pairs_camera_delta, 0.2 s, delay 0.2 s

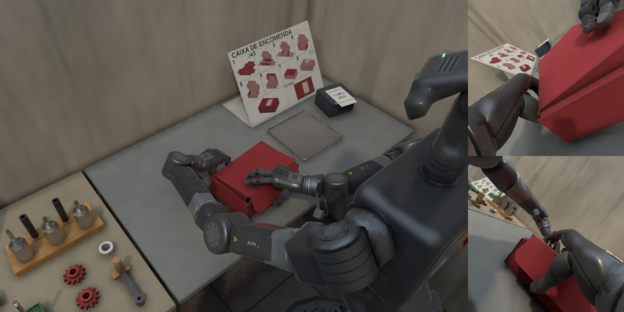R 87 109 1183, -64 38 67, -70 -63 -32, 96, tips 16 -12 122, 24 106 124, 6 106 125, -11 40 66, -22 39 59. L -35 58 1311, 30 50 81, -66 73 -20, 18, tips 15 -30 124, 24 -64 126, 6 -63 126, -10 -41 66, -21 -39 60. Base. Camera 1838, 0 -71 -71

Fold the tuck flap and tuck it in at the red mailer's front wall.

R: position x=-8 y=-10 z=-2 rotation rx=-1.3 ry=+3.3 rz=-3.4 grip=-8 thumb thumb_x=-4 thumb_y=+4 thumb_z=+1 index index_x=+0 index_y=+0 index_z=+0 middle middle_x=+0 middle_y=+0 middle_z=+0 ring ring_x=+1 ring_y=+0 ring_z=+0 little little_x=+0 little_y=+0 little_z=+0 | L: position x=+1 y=+1 z=-1 rotation rx=+0.2 ry=+0.0 rz=+0.2 grip=+1 thumb thumb_x=+0 thumb_y=+1 thumb_z=+0 index index_x=+1 index_y=-1 index_z=+0 middle middle_x=+0 middle_y=+0 middle_z=+0 ring ring_x=+0 ring_y=+0 ring_z=+0 little little_x=+0 little_y=+0 little_z=+0 | base forward=+0 left=+0 turn_left=+0.0
